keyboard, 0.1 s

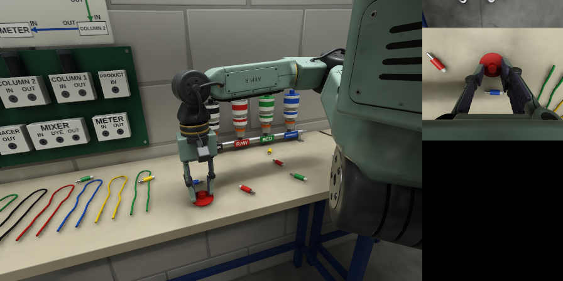R -44 281 409, 0 100 0, -97 0 -26, 34. Base. Camera 316, -2 35 93, 100 7 0

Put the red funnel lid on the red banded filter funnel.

> a1 f1
